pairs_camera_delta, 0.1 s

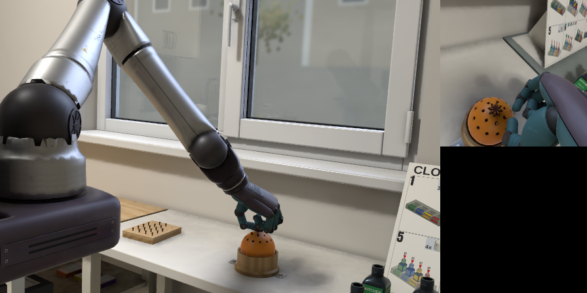R 86 191 1059, -2 90 44, 100 5 -4, 3, tips 18 34 106, 18 60 108, 6 43 74, -10 40 65, -22 40 58. Base. Camera 410, 5 -99 -12

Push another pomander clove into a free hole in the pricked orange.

position x=-31 y=-18 z=+18 rotation rx=-3.8 ry=-5.1 rz=-1.6 grip=+1 thumb thumb_x=+0 thumb_y=+0 thumb_z=+0 index index_x=+0 index_y=+0 index_z=+0 middle middle_x=+0 middle_y=+0 middle_z=+1 ring ring_x=+0 ring_y=+0 ring_z=+1 little little_x=+0 little_y=-1 little_z=+1 | base forward=+0 left=+0 turn_left=+0.0
